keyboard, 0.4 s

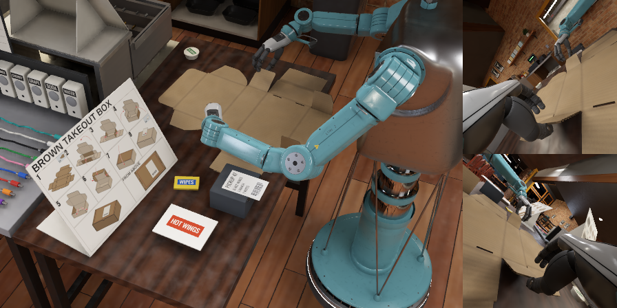R 136 1244 1682, -37 90 -24, -75 -44 -49, 32, tips 15 23 124, 21 70 125, 4 70 125. L -33 1246 1382, -5 90 44, 11 44 -89, 32, tips 15 -23 124, 21 -70 125, 4 -70 125. Base. Camera 2078, 1 71 71, 100 -2 0

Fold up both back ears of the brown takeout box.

R> a17 r20 s30 k1 j1 x2 L> d17 r21 w31 i2 x1 thumb -1 0 1
